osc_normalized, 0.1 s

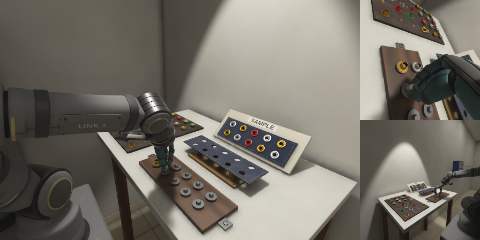R 344 -56 38, 0 0 -100, 76 64 0, 9, tips 13 27 105, 18 49 106, 3 48 105. Base. Camera 106 -458 359, 54 75 -38, 81 -58 0

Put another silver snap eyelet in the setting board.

[0.005, 0.002, -0.015, 0.000, 0.000, 0.000, 1.00, 0.000, 0.000, 0.000, 0.000, 0.000, 0.000, 0.000, 0.000, 0.000, 0.000, 0.000, 0.000]
